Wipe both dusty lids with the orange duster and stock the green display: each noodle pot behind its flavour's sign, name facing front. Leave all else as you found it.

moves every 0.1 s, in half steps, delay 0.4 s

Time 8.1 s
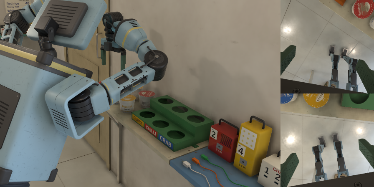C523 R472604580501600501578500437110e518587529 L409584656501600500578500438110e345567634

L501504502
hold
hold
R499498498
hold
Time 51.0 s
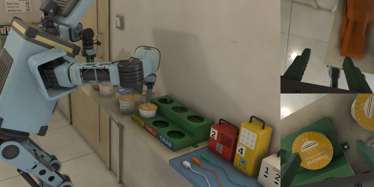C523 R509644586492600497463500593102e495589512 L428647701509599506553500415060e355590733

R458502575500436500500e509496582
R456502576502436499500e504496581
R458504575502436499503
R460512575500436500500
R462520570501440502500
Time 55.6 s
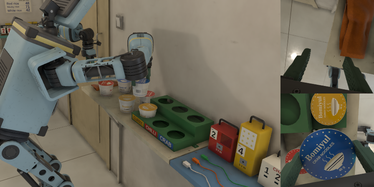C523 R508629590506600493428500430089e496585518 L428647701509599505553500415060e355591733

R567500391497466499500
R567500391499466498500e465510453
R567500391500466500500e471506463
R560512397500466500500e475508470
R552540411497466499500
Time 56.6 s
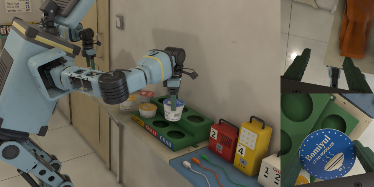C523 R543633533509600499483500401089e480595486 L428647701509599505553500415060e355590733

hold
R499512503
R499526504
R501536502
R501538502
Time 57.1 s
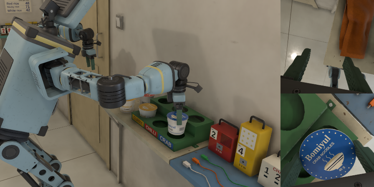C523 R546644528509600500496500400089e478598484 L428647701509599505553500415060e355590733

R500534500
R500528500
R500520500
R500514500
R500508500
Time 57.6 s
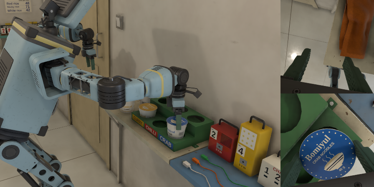C523 R546651529509600499496500400089e478599484 L428647701509599505553500415060e355590733

hold
hold
hold
R500500500500500500511
hold
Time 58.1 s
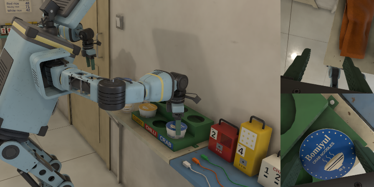C523 R546657529509600499496500400089e478600484 L428647701509599505553500415060e355590733

hold
hold
R498486501
R498460501
R487444519500498500500
R468444549500494500500
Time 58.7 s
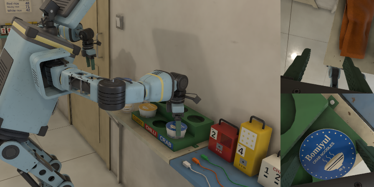C523 R546657529509600500496500400100e478600484 L428647701509599505553500415060e355590733

R450458578501492502500
R440480592501492502500e516490516
R434496598501492502500e520488523
R433502601501492502500e525488530
R433502601501490504500e530490538
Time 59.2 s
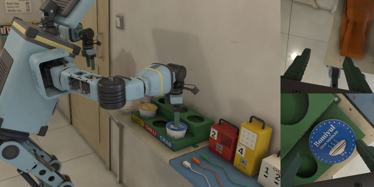C523 R542647534509600500498500400100e478599485 L428647701509599506553500415060e355590733

R432500599501490504500e535490547
R431500601501490502503e534488552
R432500599501490502500e537490559
R433498601501492504500e538488569
R434502598499492504500e537486578
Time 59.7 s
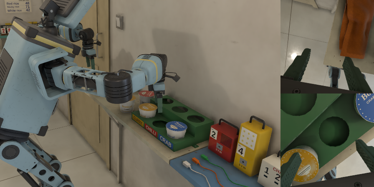C523 R525644560508600500506500400100e484596492 L428647701509599506553500415060e355590733

R433498601501490502500
R432500599501490502500
R432502599501490504500
R432500599501492504500e518488604
R432500599501492502500
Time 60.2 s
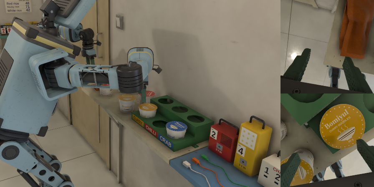C523 R506644587505600500514500401103e495592510 L428647701509599505553500415060e355591733

R432500599501490502500
R434500598501490502503
R434500598501492502500e487494612
R432500599501492502500e478490611
R432500599501490502500
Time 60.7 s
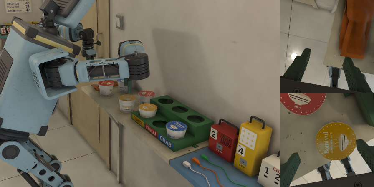C523 R488644614504600501523500403103e501589538 L428647701509599506553500415060e355590733

R433504596501490502500
R435510596501490502500
R447520579501492502500
R462534555501494502500
R482532527
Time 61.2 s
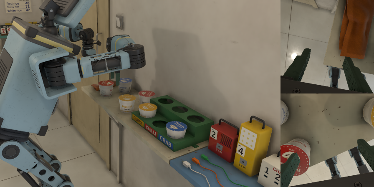C523 R469644641502600500531500405106e496588569 L428647701509599506553500415060e355590733

R494516508
hold
hold
hold
hold
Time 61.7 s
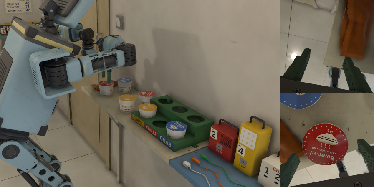C523 R457650658500600500537499407106e487593588 L428647701509599505553500415060e355590733

hold
R503504501
R503508503
R504510505
R504510505500498500497
R503510501
R500512500500500500497
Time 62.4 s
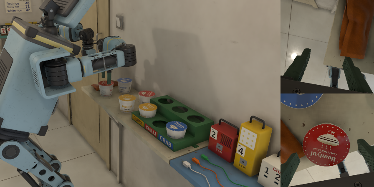C523 R457651659500600500537500407106e487593588 L428647701509599505553500415060e355590733

R500512500
R500512500500500500497
R500510500
R500510500500500500497
R500512500
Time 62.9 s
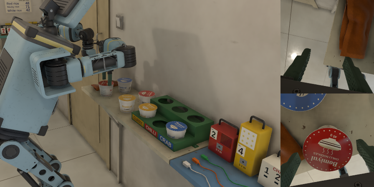C523 R458654660500600500538500407102e487595589 L428647701509599505553500415060e355590733

R500512500500500500497
R500510500
R500506500500500500497
hold
R500500500500500500497
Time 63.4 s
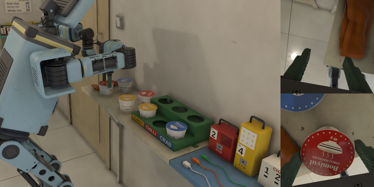C523 R458657660500600500538500407096e487597589 L428647701509599505553500415060e355590733

hold
R500494500500500500497
R500470500
R502440499500506500497
R504410494500524500500e501446489
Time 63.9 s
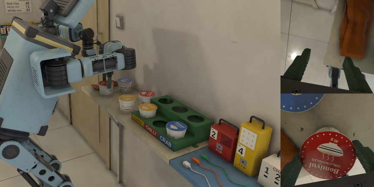C523 R458658660500600500538500407089e487597589 L428647701509599505553500415060e355590733

R511394484500544500500e503432478
R529402461500554500500
R547422433498556501500
R562456414498556501500
R567482404500556500500
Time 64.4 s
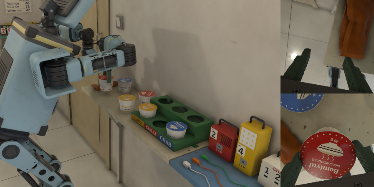C523 R458647659500600500530500405088e487591588 L428647701509599505553500415060e355590733

R569496399500556500500
R569500399498556501500e525496386
R571500398498556501500e516496385
R569500399498556501500
R569498399500556500500
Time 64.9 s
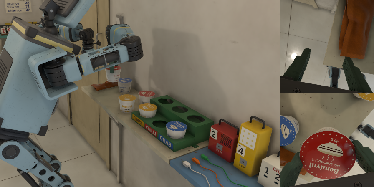C523 R471629641500600500478501402088e495580567 L428647701509599505553500415060e355590733

R569504397498556501500
R569500399498554501500
R571500398497556499500e480508403
R570500400499556498500e476510409
R568498401500556500500e473512419
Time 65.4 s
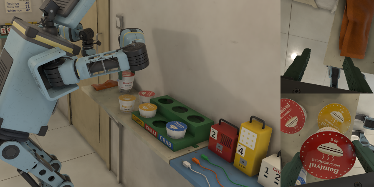C523 R488629616500600500435500424088e499581536 L428647701509599505553500415060e355590733

R569500399498556501500
R569502399497554499500
R571500398499556498500
R568512401500556500500
R560536410498556501500
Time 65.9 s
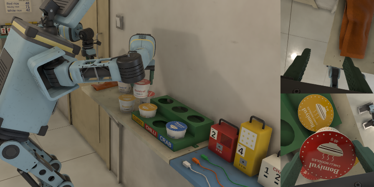C523 R509629585500600501404500472088e493585510 L428647701509599505553500415060e355590733

R549556426497552499500e482518470
R530564456499542498500
R513558481499530498500
R503534495
R500510500500504500500
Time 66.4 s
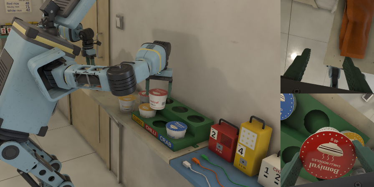C523 R527633559500600501403499525088e486591495 L428647701509599505553500415060e355591733

hold
hold
R495508497
R489520493
R491532492
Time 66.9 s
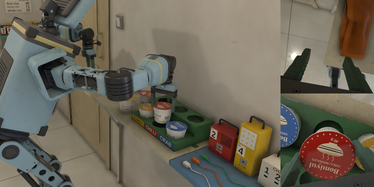C523 R531645552500600500412500547088e484594491 L428647701509599505553500415060e355590733

R497540497
R500538500
R500532500
R500524500
R499518498
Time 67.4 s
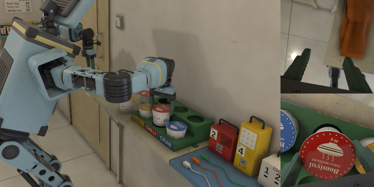C523 R530649551500600500412500547088e483596490 L428647701509599505553500415060e355590733

hold
hold
hold
R500500500500500500512
hold
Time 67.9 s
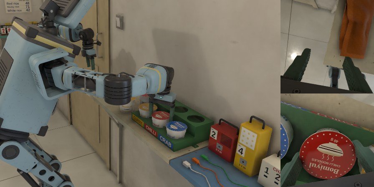C523 R530656551500600500412500547088e483598490 L428647701509599505553500415060e355590733

hold
hold
R498488501
R499464503
R498446520498490501500
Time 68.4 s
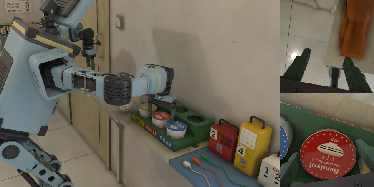C523 R530657551500600500412500547100e483598490 L428647701509599505553500415060e355590733

R491442549496472501500e527474535
R486456578494460502500e538470557
R483480601492452503500e545474576
R481498608492450503503e546482586
R480502610494450502500e541484592
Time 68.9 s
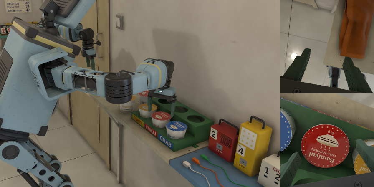C523 R529649554500600499409500542100e484596491 L428647701509599506553500415060e355590733

R480500610494448500500
R480500610494448500500
R480500610494450500500
R482500609495450497500
R483506607494450496503
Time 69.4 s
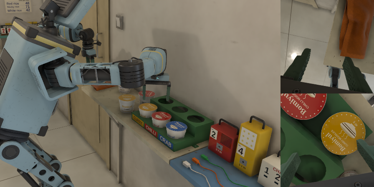C523 R524644582500600493400500497103e495590511 L428647701509599506553500415060e355591733

R483512607494450496500e502498605
R486522589497458497500e497502585
R491534556497468499500
R496532527499478498500
R499514509
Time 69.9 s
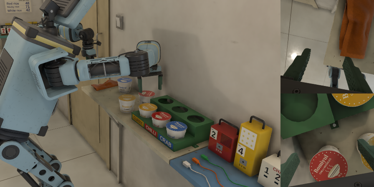C523 R519645612507599487413500451106e501589540 L428647701509599506553500415060e355590733

R501502502
hold
hold
R499502498
R499506496
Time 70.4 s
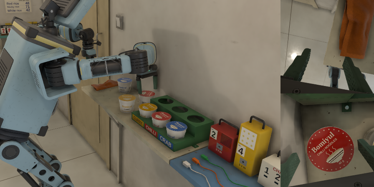C523 R517651623511599487426500433106e500590554 L428647701509599506553500415060e355590733

R499510496
R497512497498500501497
R497512499
R500510500500500500497
R500510500500500500497
R499512498
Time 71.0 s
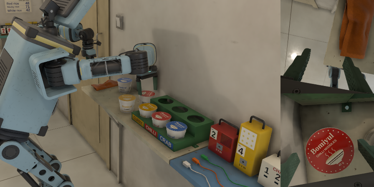C523 R517652622511599488425500433106e500591553 L428647701509599505553500415060e355590733

R500512500500500500497
R500512500
R500512500500500500497
R500510500
R500506500500500500497
